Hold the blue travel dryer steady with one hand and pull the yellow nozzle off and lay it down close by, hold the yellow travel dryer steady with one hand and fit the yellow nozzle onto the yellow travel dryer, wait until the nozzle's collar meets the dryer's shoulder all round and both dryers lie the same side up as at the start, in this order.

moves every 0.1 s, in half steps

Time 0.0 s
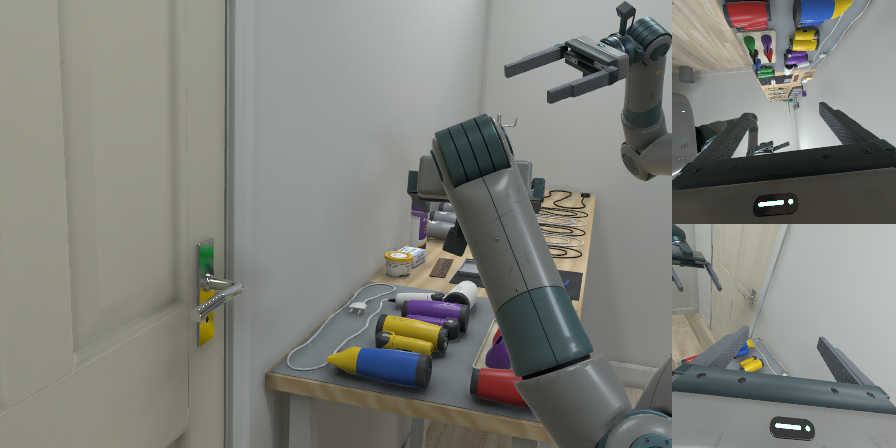C513 R588512610410532471462472588128e679551681 L551551510521539590402502522128e575593415

R503498497 L502498499500500500491
L497506505495496497500
L490520516485492494482
L477538532473484489500
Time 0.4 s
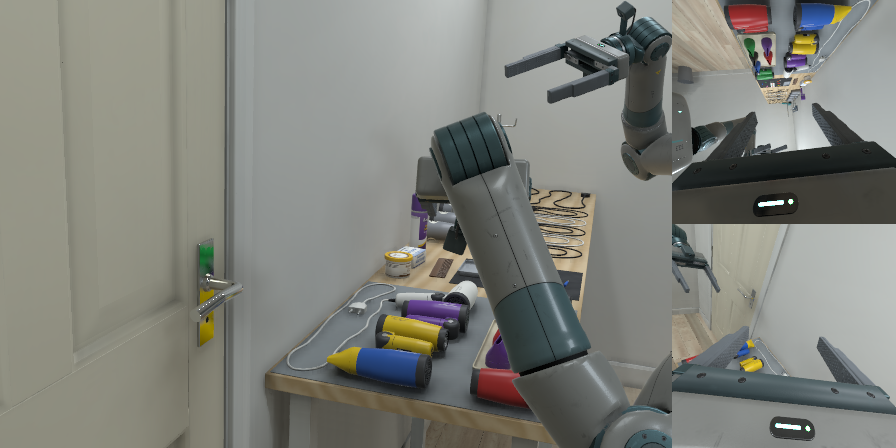C513 R589512610410532471462473588128e679551681 L550552511520541589402504520103e574592416

L467554545461476483483
L459566554452470479500
L456572557448468478489
R489504499499502498500 L454576558445464477500
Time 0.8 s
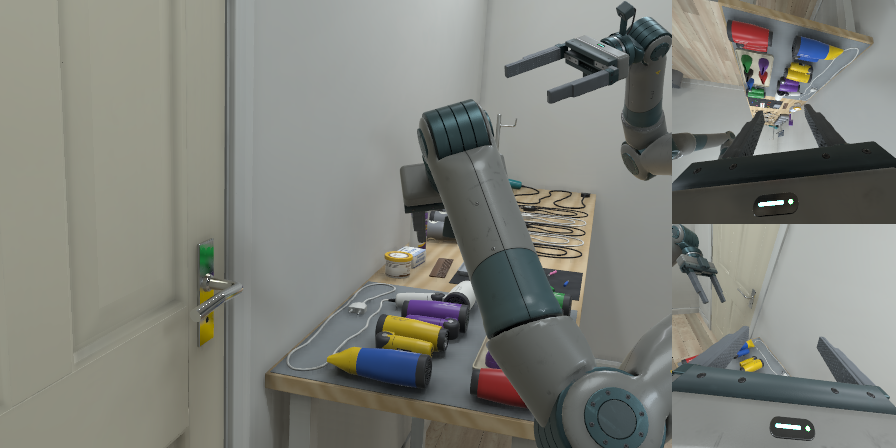C513 R588512610410532471462473588128e679551681 L543563521513562577402519501075e568585420

R469514497497504493497 L451576558445462477497
R439528495493510488500 L451574558446458482500e447444571
R413542491488514482500 L451574558449456485500e450440569
R396554484486516480500 L451574558450454489500e452430568
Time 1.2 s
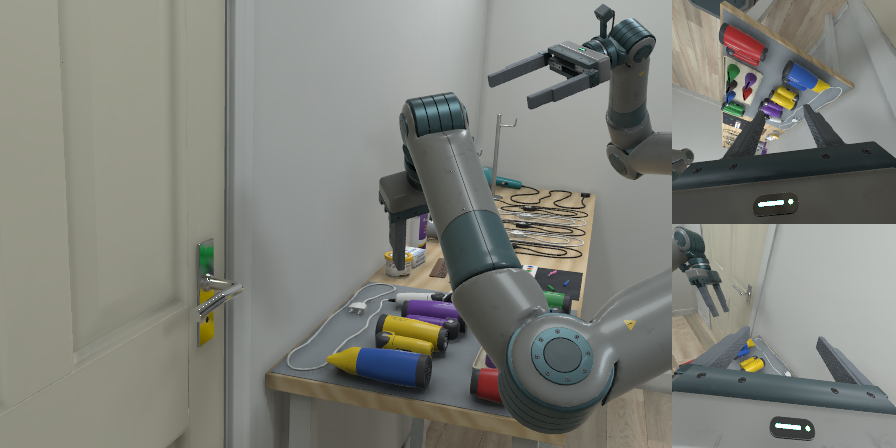C513 R578518610411538474465480591125e671550680 L535576530506581558408526472072e559576430

R389564474487518477496 L450572556450452492500e454426573
R390570466488518479500 L452570555451452494500e456422582
R394574455488518479500 L453570553452450495500e460426594
R400578447489518480500 L453568553452448498500e467428605
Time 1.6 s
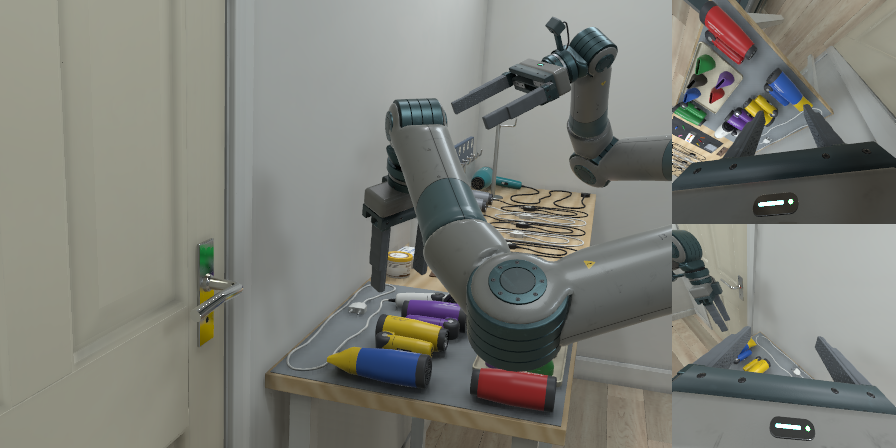C513 R560529605414547479472490595121e649554674 L527588540498594533420519443072e552564443

R408582438488518482497 L452568555453448502500e473428615
R419590432489520483500 L452566555454448507500e480430624
R434596425489520483500 L452566555456448510500e489436633
R448602421490520482500 L452562552459448513500
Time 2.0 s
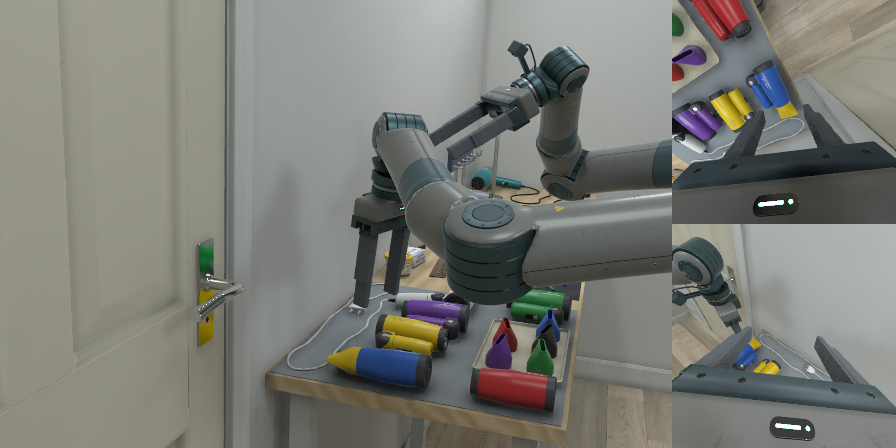C513 R547544594417554485481499598118e631561664 L519600549491599506440499420072e548553462

R460604416489518483497 L454558551460448514500
R471606413489520483500 L463550543465456513500
R479608414489520483500e438556424 L472538536472464510500
R486610413490522482500e445532436 L484524521481478508500
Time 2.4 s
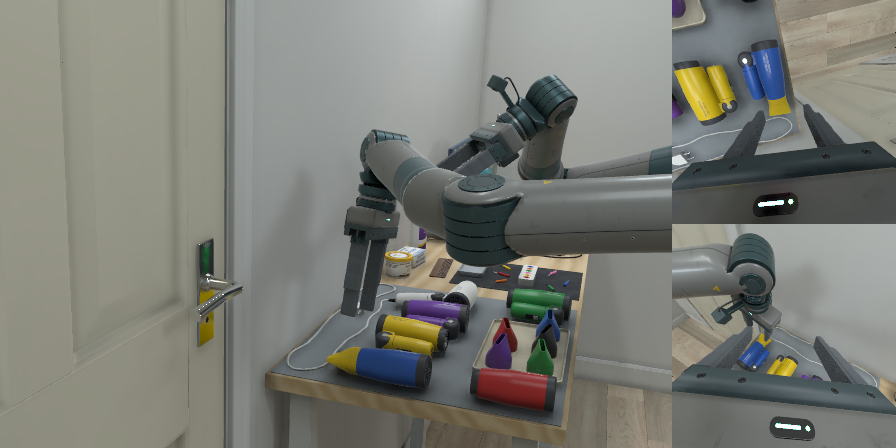C513 R541562581422562490493507600115e618570652 L513608556486598484462480410072e550549485

R489612414490522482496e453518445 L493512511491488505500
R492612414490524482500e452502451 L500504503
R493614415490524482500e452488457
R494616420489526480500e449474456
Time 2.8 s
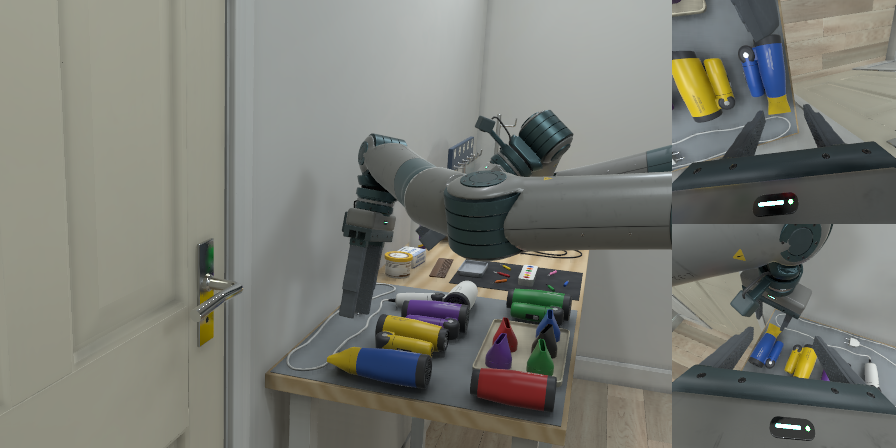C513 R540581567428569497507512599111e610572643 L512609557485597481465477409072e552549490

R494616423489528480496e447482448
R495616427489530480500e446482440
R494612430490530482500e445478439
R496596441492528484500e453480443
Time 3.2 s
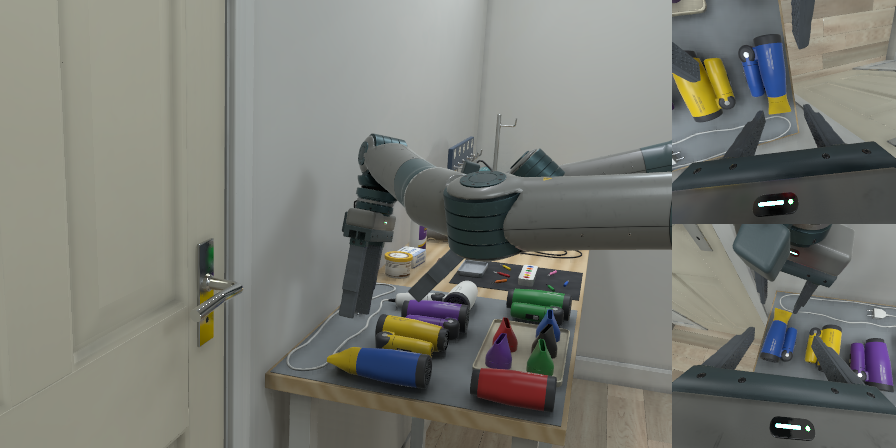C513 R538600556436576505526516595107e601568634 L512609557485597481465477409072e552549490

R498576453494522487500e465496451
R500548469495514491500
hold
R502508493
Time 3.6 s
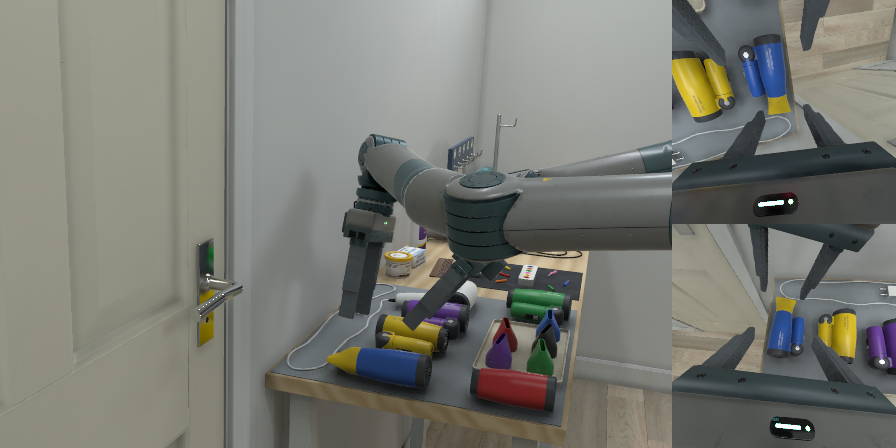C513 R538608551440580508534517593107e597568627 L512609557485597481465477409072e552549490

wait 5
R503496497
L503496497
hold
hold
hold
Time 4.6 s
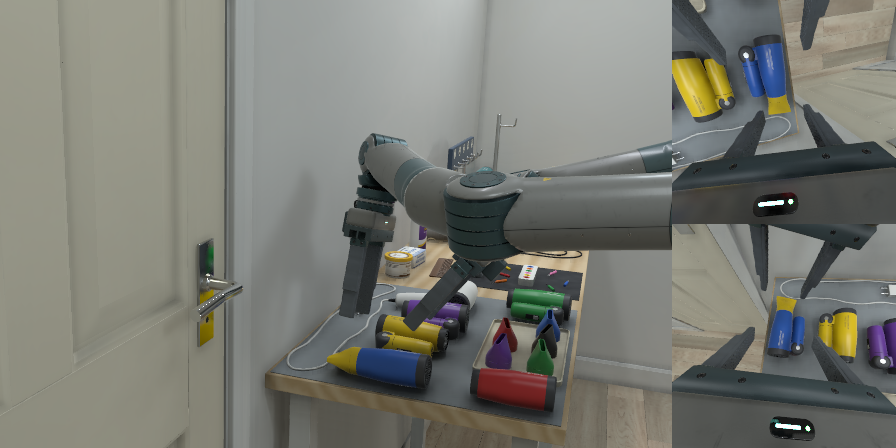C513 R538608551440580508534517593107e596568627 L512609557485597481465477409072e552549490

R502502499 L502502499
R496520501500502500500 L499522498
R490544503 L496546498
R481568505 L495570497501500502500
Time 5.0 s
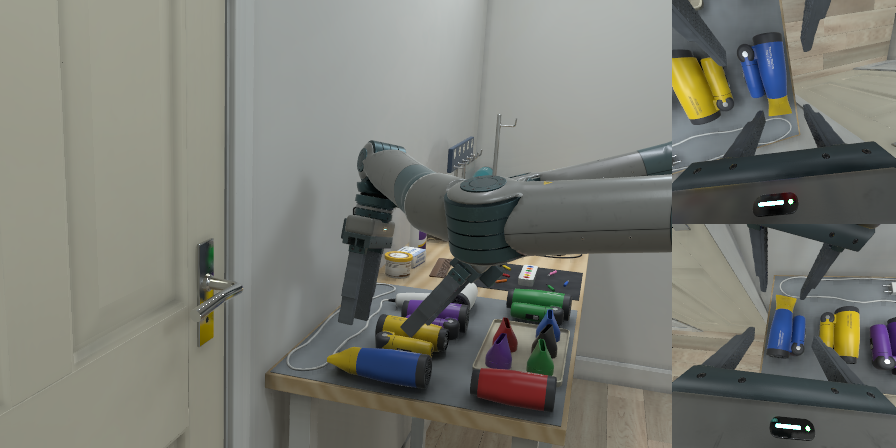C513 R537612551440580508535517592107e597570627 L511613557485597481465477409072e552550490

R479582506500502500500 L492582496
R481582505500502500500 L495584497
R484576503 L496578495
R488562502 L499562496501502502500
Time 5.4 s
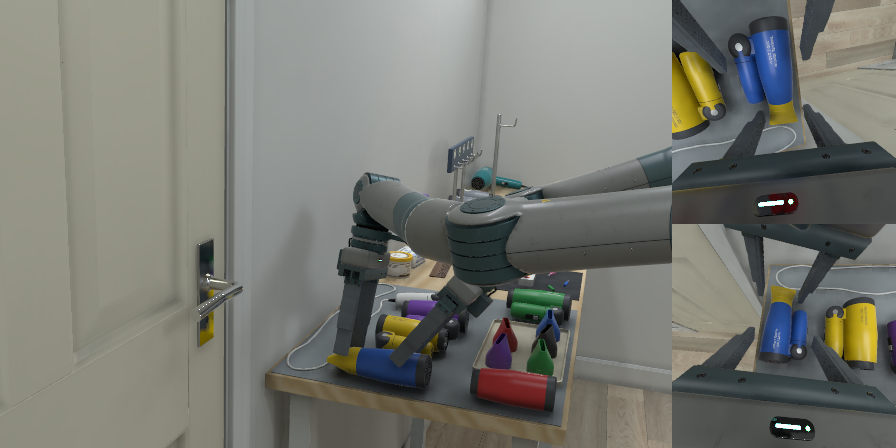C513 R533625552441580509536517592107e600577626 L510627556485597481465477409072e553557491

R492546499e509518498 L499546496
R497528500 L499526496
L500514497
hold
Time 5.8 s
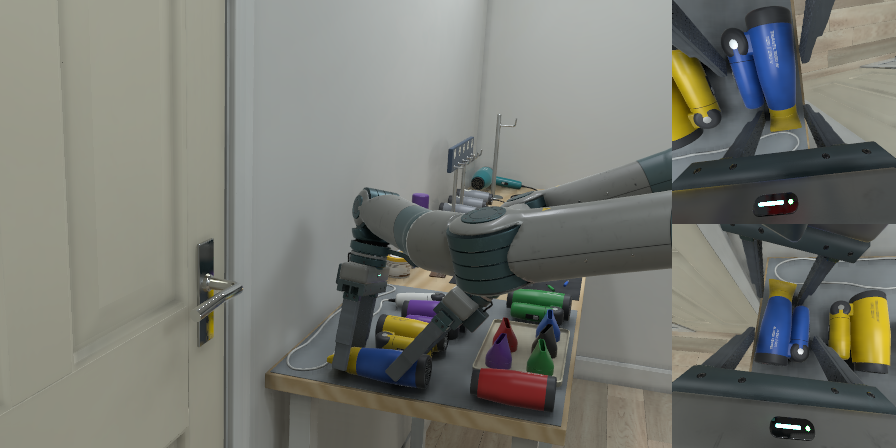C513 R532630552440580509536517592107e601579626 L510631556484597482465477409072e554560490

hold
hold
R502498499500500500460 L503496497500500500460
R502498499500500500460 L503496497500500500460
R502498499500500500460 L502496499500500500460
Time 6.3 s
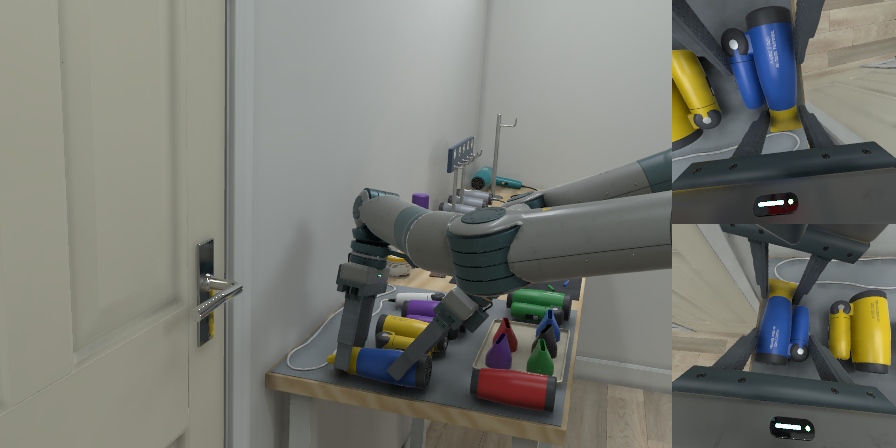C513 R532630552440580509536517592089e601579626 L510632556484597482465477409053e554561490

R502498499500500500490 L502498499500500500490
R502498499500500500490 L502498499500500500490
R502498499500500500490 L502498499500500500490
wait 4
L494496502
L484496505
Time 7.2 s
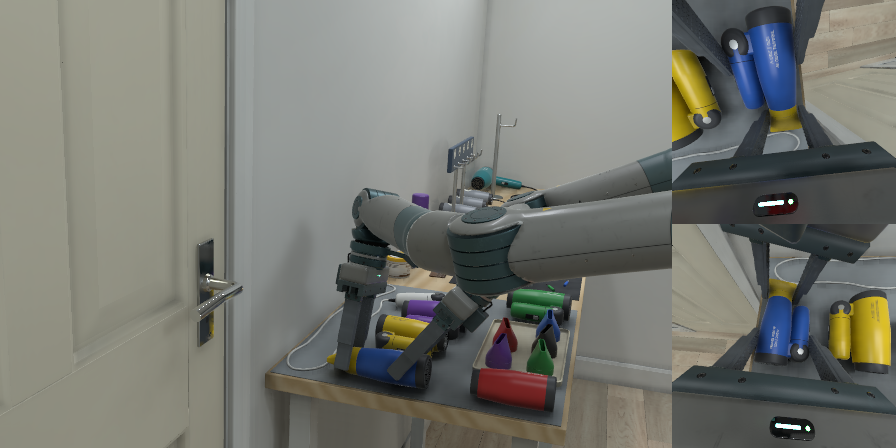C513 R532630552441580509536517592089e601579626 L510632556485597481464477409052e554560491

L476496509
L469496510
R508498494 L468496508
L472496507
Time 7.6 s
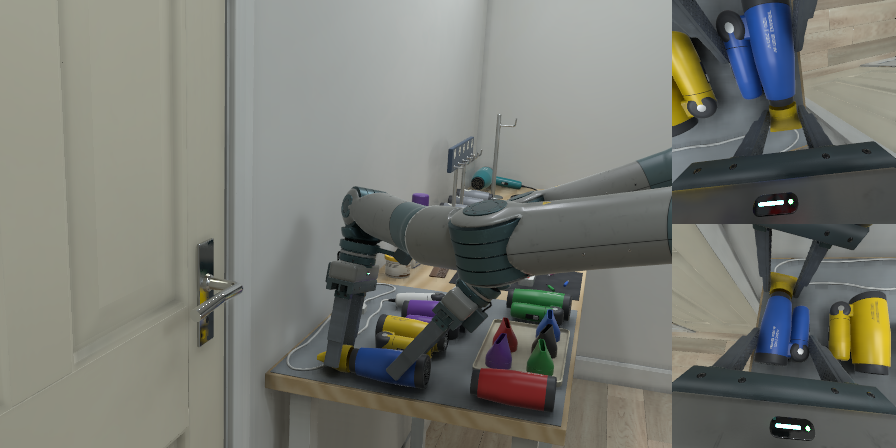C513 R532630552440580509536517592089e601579626 L505631558485597481465477409052e555559495

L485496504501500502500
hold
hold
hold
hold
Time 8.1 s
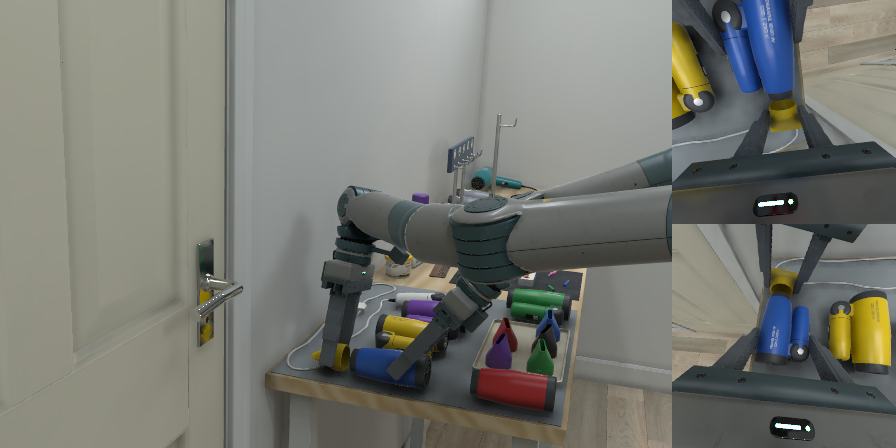C513 R532630552440580509536517592089e601579626 L504631559484597482465477409052e556558497

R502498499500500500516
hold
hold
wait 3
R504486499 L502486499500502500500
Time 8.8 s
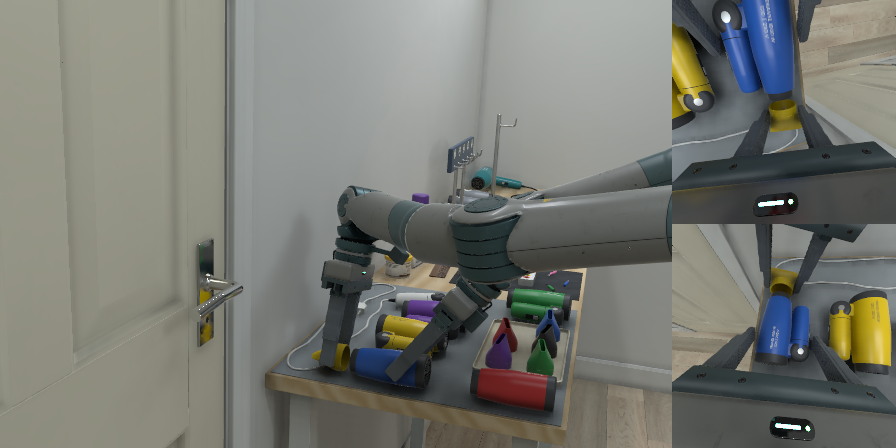C513 R532630552440580509536517592105e601579626 L504631559485597482465477409052e556558497

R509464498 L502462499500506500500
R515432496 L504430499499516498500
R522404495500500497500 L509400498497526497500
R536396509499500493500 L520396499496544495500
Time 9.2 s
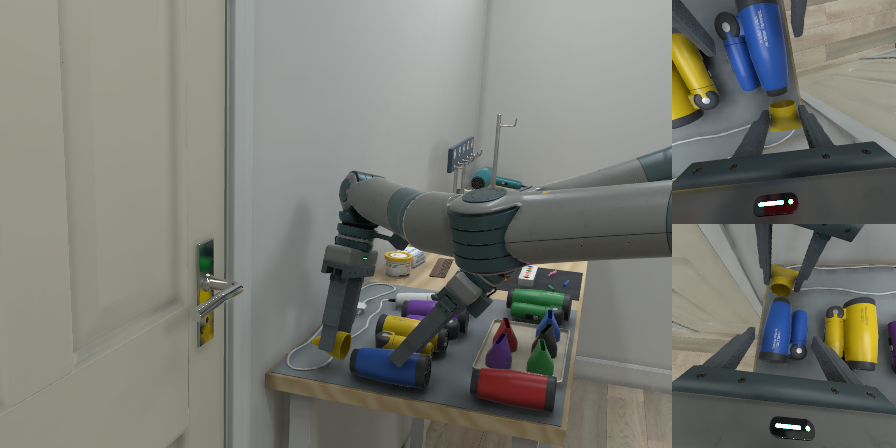C513 R534622552441580508536517592105e600576626 L504623559484597482458477412054e554554495

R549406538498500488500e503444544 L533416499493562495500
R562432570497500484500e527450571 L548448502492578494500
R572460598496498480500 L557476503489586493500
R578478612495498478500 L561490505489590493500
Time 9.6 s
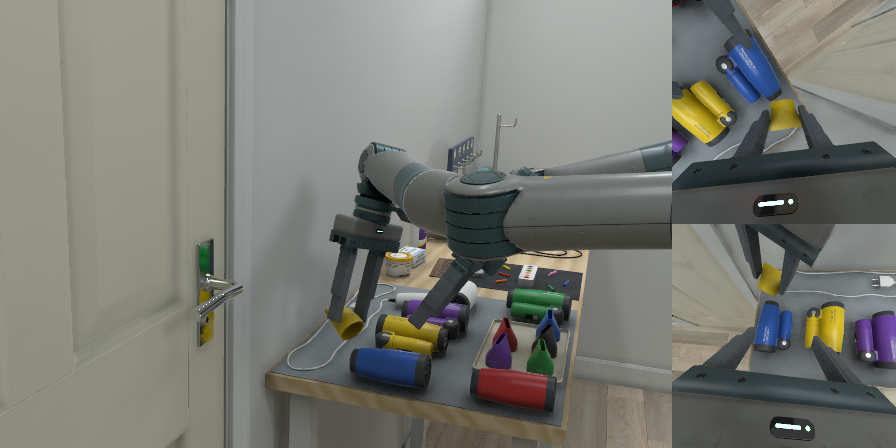C513 R543609561447584507536516592105e602568636 L510612559480597486427475436053e551548488

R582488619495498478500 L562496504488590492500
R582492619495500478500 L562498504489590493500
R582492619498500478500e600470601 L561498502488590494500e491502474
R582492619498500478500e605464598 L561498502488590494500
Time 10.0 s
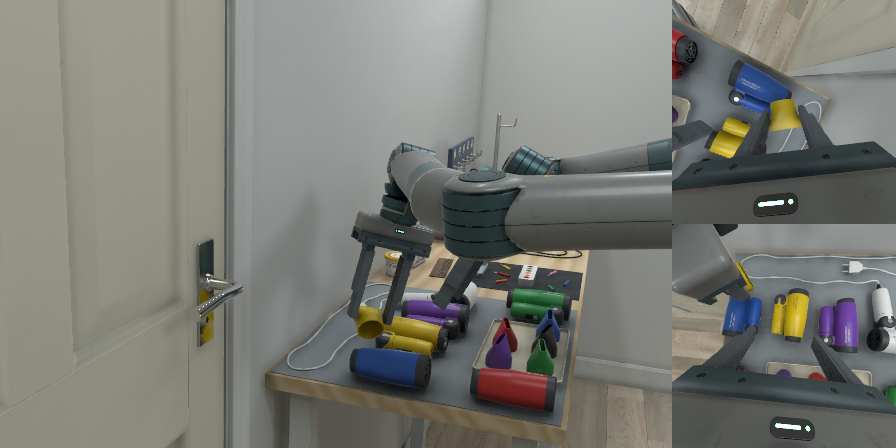C513 R555608580457590504537514592105e617564653 L520612560476597490405475481053e550547483

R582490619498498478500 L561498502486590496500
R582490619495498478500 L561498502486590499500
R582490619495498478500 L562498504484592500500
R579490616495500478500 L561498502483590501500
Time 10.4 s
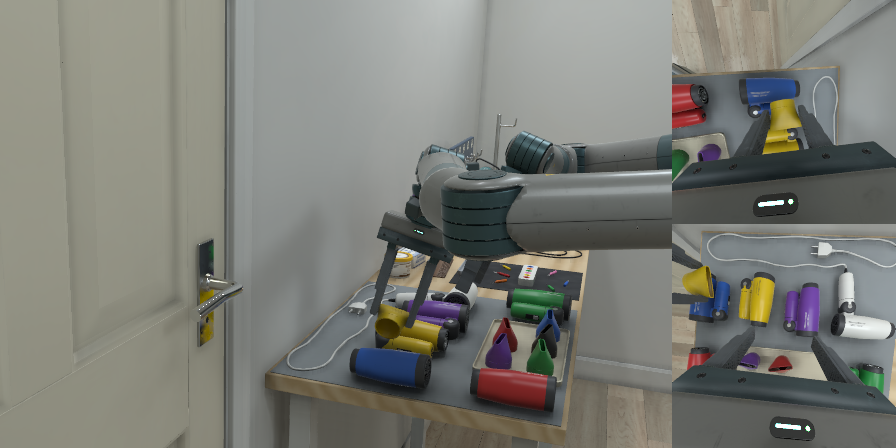C513 R568607600467595502538511592105e636558668 L529612561473596495408476532053e549546479

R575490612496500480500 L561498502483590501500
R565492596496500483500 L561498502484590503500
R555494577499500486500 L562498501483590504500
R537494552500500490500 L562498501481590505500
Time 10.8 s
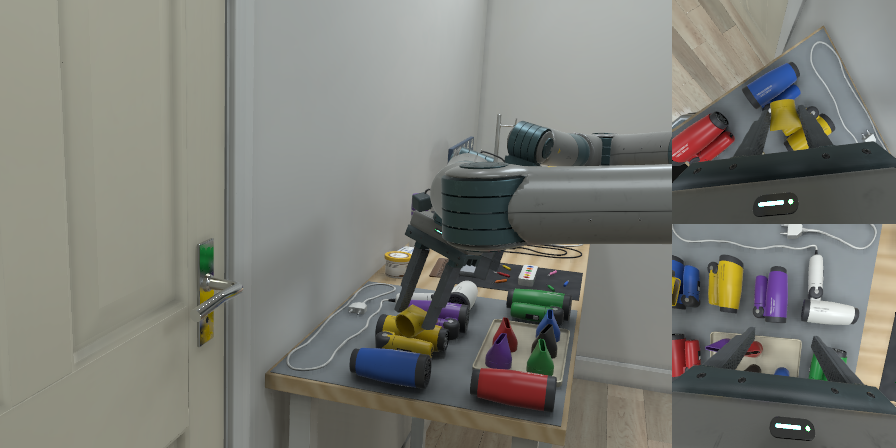C513 R579606617477597499539510592105e654553676 L539612562471596501437480575053e548543477

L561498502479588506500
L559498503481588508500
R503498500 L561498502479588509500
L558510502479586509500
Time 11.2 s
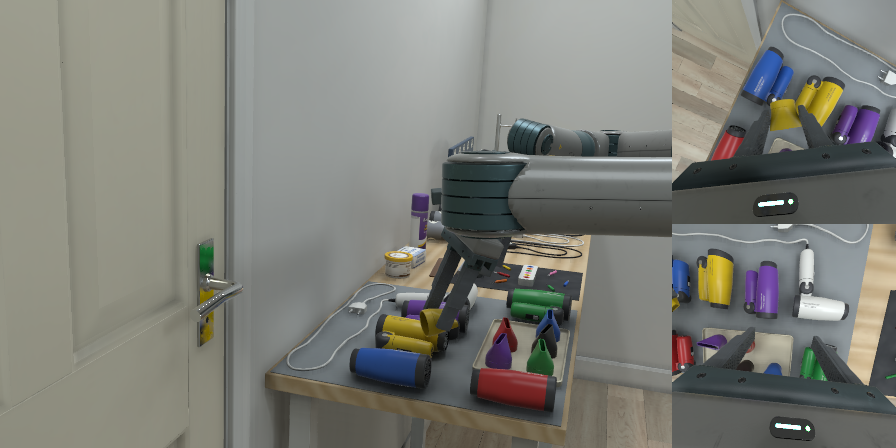C513 R581605620479598499539509592105e657551677 L548612563468594505482488598053e548539478

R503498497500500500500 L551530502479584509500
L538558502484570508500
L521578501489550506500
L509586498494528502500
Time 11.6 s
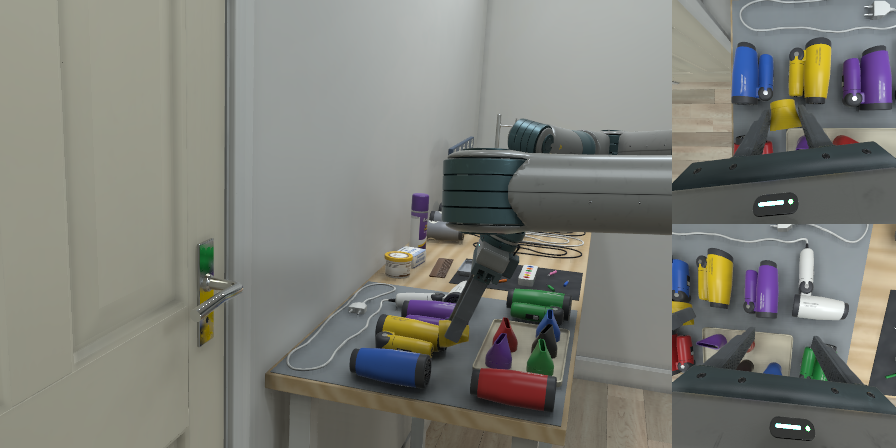C513 R582605621479598499539509592105e657551678 L555619564466594509523499597053e548540479

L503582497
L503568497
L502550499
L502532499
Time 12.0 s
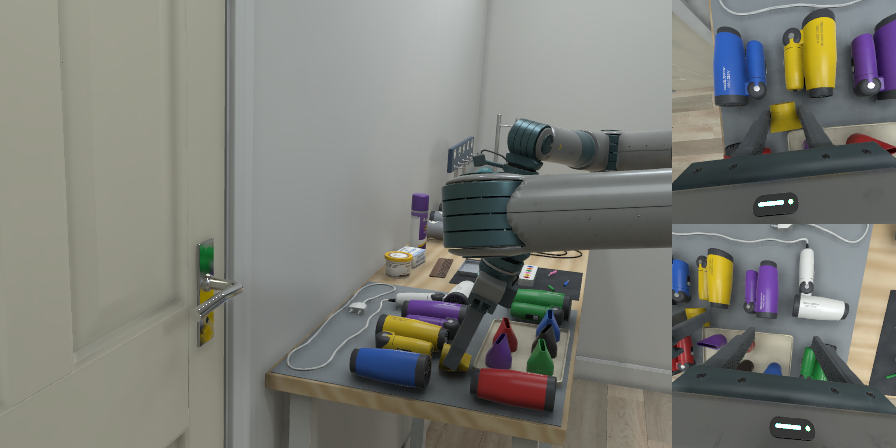C513 R582605620479598499539509592105e657551678 L556631563467594510529500596052e549547480

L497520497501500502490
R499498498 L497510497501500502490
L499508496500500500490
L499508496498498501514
